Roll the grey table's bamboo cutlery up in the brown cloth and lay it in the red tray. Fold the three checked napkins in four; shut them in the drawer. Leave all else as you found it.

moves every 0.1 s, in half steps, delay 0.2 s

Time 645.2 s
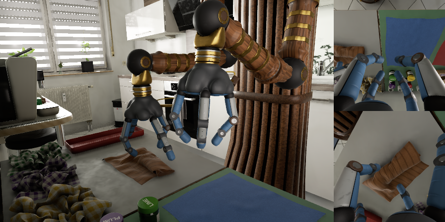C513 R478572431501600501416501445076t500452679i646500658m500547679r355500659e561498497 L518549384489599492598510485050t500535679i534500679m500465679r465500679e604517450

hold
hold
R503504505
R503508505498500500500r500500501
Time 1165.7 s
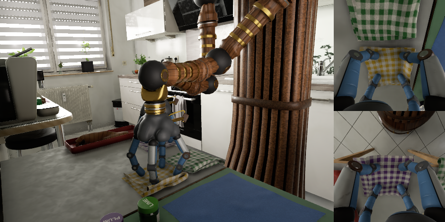C513 R486581476500600500490500401078t500451679i549499679m500548679r451500679e554535554 L489581405499600500599501485084t500552679i552500679m500448679r448499679e553505491

hold
Rr500499500 Li502501500
Ri500501500
R503504503 L503504505
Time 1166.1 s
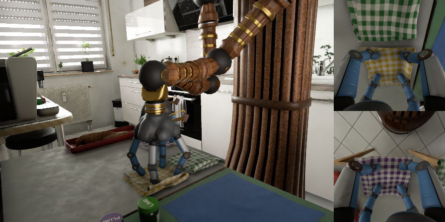C513 R486581476499600500490500401077t500452679i551499680m500549678r452500679e555535554 L489581405499600500599501485084t500552679i552500679m500448679r448500679e553505491

R503496505i499501500 L503498505i502501501
R503488505500502502500i499500499 L503488503500500500500i502501501
R501476504497502503500i498500499 L503478503i501500500
R503468505497502503500 L503470505498500502500i499500499
R503466505497502503500 L503466505
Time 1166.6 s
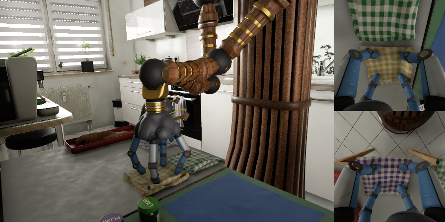C513 R486578477498600500489499401078t500452679i549500679m500549679r451500679e556535554 L489578405499600500599501485084t500552679i554501679m501448679r448500679e553505492

R503472505495502503500 L503470505m499500500
R502488502 Li499499500e494502478
L500498502e505514468
L500502502500500500500e509518465
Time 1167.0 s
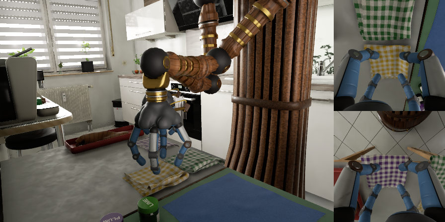C513 R487572477496600497487497401078t500452679i549500679m500549679r451500679e557535554 L490572406498600499599501485084t500552679i552501679m500448679r448500679e553504493

R501502504 Le509514469
hold
hold
hold
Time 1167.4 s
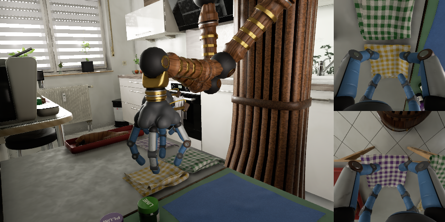C513 R487572477496600497487497401078t500452679i549500679m500549679r451500679e557535554 L490572406499600498599501485084t500552679i552500679m500448679r448500679e557509490

Re461502508
hold
hold
hold
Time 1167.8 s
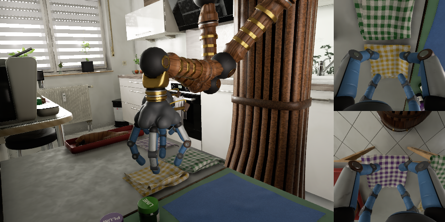C513 R487572477496600497487497401078t500452679i549500679m500549679r451500679e556535555 L489572406499600499599501485084t500552679i552500679m500448679r448500679e557509490

hold
Re467500503
hold
hold
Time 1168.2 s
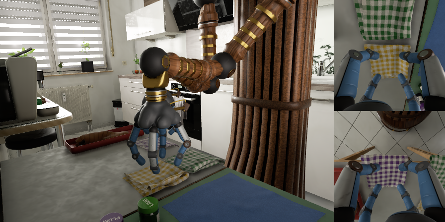C513 R487572477496600497487497401078t500452679i549500679m500549679r451500679e555535555 L489572406498600499599501485084t500552679i552500679m500448679r448500679e557509490

hold
hold
Lt500501500i501500500r499500500
R502494502499500504500e477500501 L503492505498500502500t500506500i507500500m500494500r493500500e485490493
R503484505496500507500 L505478505497500503500t500510500i510500500m500490500r490500500e485486503
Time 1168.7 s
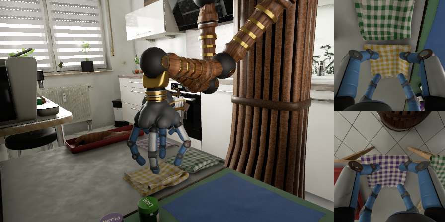C513 R487572477496600497487497401078t500452679i549500679m500549679r451500679e554535556 L489572406498600499599501485084t500552679i552500679m500448679r448500679e557509490

R505476503491500512500 L507470504494500507500e491492502
R505480505489502514500 L510470500492500509500e502500502
R505482505486502516500 L513472497492500509500
R507484504486500517500 L515474495494500511500
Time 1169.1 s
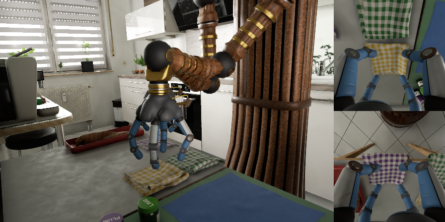C513 R487568477490599493487492401078t500452679i549500679m500549679r451500679e556535559 L490567405494600496599505485102t500561679i561500679m500439679r439500679e558508493

R507488504488500518500 L520474492492500510500
R507488504486502517500 L523476488492500510500
R507490504486502517500 L523478487492500510500
R507492504488500520500e531494525 L528478485492500510500
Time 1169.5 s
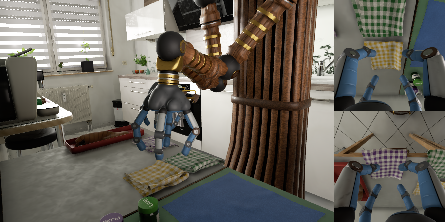C513 R488564477477596483488480403078t500452679i549500679m500549679r451500679e567534563 L494561403486598489598512485104t500562679i561500679m500438679r439500679e563511496

R507494504488500518500e525494528 L528480485494500509500
R507498504489502514500e522494523 L525484487494500507500
R505500503489502512500e517496514 L521488488494500507500
R503500503492500509500 L516492491495500505500
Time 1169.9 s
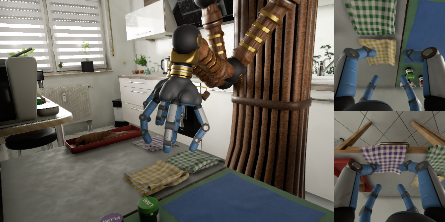C513 R489562477465590475491470405078t500452679i549500679m500549679r451500679e578532571 L499556399479596484597519484104t500562679i561500679m500438679r439500679e569515497

R503502503497500505500 L509496498
hold
L502502502500500500500
hold
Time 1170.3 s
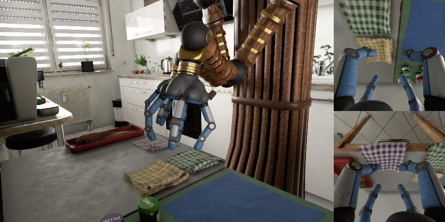C513 R489561476460587471492465406078t500452679i549500679m500549679r451500679e584531575 L502554397476595482596521483104t500562679i561500679m500438679r439500679e572517497

hold
hold
B499500500
B491500500
B477500500
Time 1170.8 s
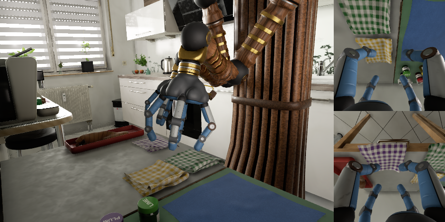C513 R489561476460587471492465406078t500452679i549500679m500549679r451500679e584530575 L502554397476595482596521483104t500562679i561500679m500438679r439500679e572517497

B462500500
B450499501
B443498503
B442499502
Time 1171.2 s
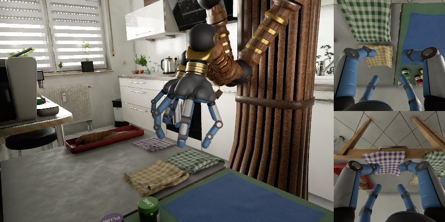C513 R498562483460587472492466406078t500452679i549500679m500549679r451500679e592530580 L510554404476595482596521483104t500562679i561500679m500438679r438500679e579517502

B449500499
B459500498
B472500499
B487501500
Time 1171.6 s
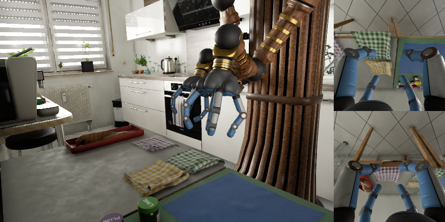C513 R519561499459587471492465407078t500452679i549500679m500549679r451500679e611530595 L531553419475595482596522483104t500562679i562500679m500438679r438500679e599517517

hold
R498504502
hold
hold
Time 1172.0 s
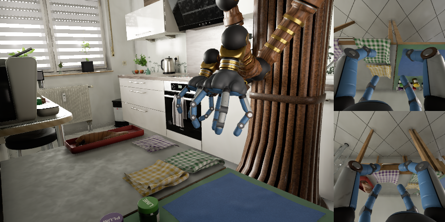C513 R523562501460587471492465406078t500452679i549500679m500549679r451500679e617531599 L535554421476595482596521483104t500562679i562500679m500438679r438500679e605517521

hold
hold
hold
hold
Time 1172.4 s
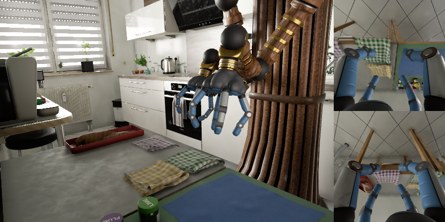C513 R523561502460587471492465407078t500452679i549500679m500549679r451500679e617530600 L535554422476595482596521483104t500562679i562500679m500438679r438500679e605517522

hold
hold
hold
Re467508499
Re458510505
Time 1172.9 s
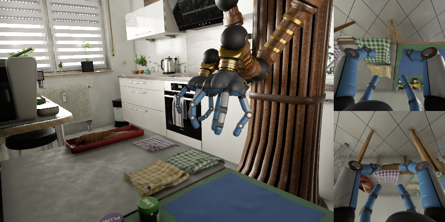C513 R523562501460587471492465406078t500452679i549500679m500549679r451500679e617530600 L535554422476595482596521483104t500562679i562500679m500438679r438500679e605517522

Re458510503
Re461510500
Re464508498
Re464508498
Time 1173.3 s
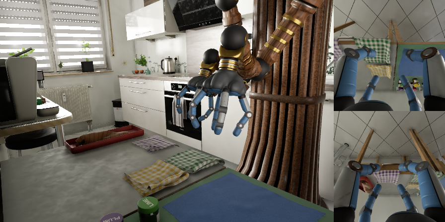C513 R523562501460587471492465406078t500452679i549500679m500549679r451500679e613531603 L535554422476595482596521483104t500562679i562500679m500438679r438500679e605517522

Re464508498
Re466506497
Re466506497
Re466506495
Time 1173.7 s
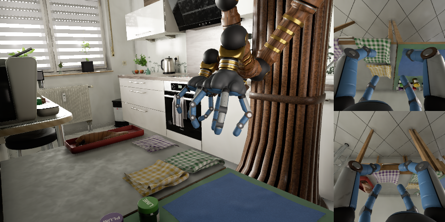C513 R523562501460587471492465406078t500452679i549500679m500549679r451500679e609532606 L535554422476595482596521483104t500562679i562500679m500438679r438500679e605517522

Re468506495
Re469506493
Re469506493
Re469506493
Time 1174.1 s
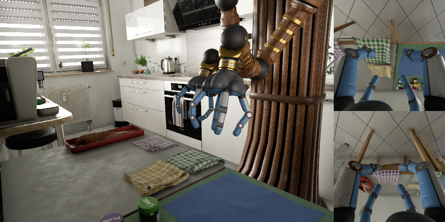C513 R523562501460587471492465407078t500452679i549500679m500549679r451500679e604532609 L535554422476595482596521483104t500562679i562500679m500438679r438500679e605517522

Re469506491
Re471506492
Re471504492
Rt500504500i497500500m500497500r504500500
